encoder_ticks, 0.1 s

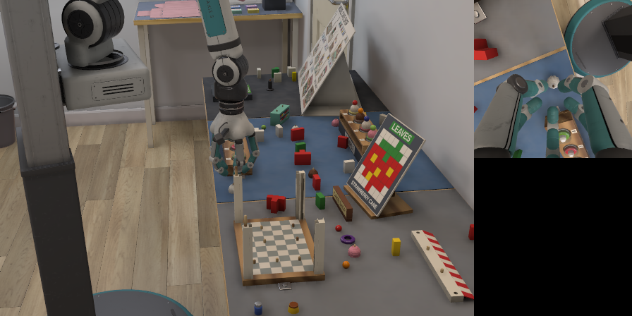R joints 38 30 136 0 13 -128, 330 -210 67, 0 0 -100, 0 100 0, 34, tips 0 -25 147, 24 -8 146, 15 20 146, -15 20 146, -24 -8 146. Torso joints 751. Base. Camera -121 -1567 756, 29 86 -42, 94 -33 -3
2479,2393,3600,2046,2201,596,34,0,-25,147,24,-8,146,15,20,146,-15,20,146,-24,-8,146,751,0,0,2048

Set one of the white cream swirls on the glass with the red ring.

2478,2413,3594,2046,2187,598,35,0,-25,147,24,-8,146,15,21,147,-15,20,147,-25,-8,146,751,0,0,2048
